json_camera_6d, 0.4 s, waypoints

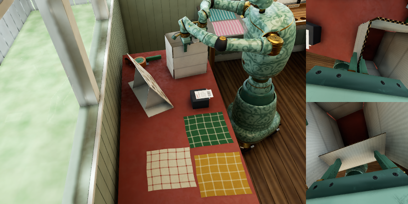R 335 -456 2014, -10 73 67, -14 -68 72, 100. L 228 -371 1924, 9 68 73, -18 -70 69, 3. Base. Camera 1353, -11 -71 -70
{"right": {"position": [0.335, -0.456, 2.014], "rotation": [-0.985, 0.021, -0.170, -0.139, -0.678, 0.722], "gripper": 0.100}, "left": {"position": [0.228, -0.371, 1.924], "rotation": [-0.979, 0.197, -0.060, -0.184, -0.705, 0.685], "gripper": 0.003}, "base": [0.000, 0.000, 0.000]}

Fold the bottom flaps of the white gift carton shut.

{"right": {"position": [0.338, -0.459, 2.013], "rotation": [-0.985, 0.017, -0.172, -0.136, -0.687, 0.713], "gripper": 0.100}, "left": {"position": [0.229, -0.372, 1.925], "rotation": [-0.980, 0.187, -0.061, -0.177, -0.704, 0.687], "gripper": 0.000}, "base": [0.000, 0.000, 0.000]}
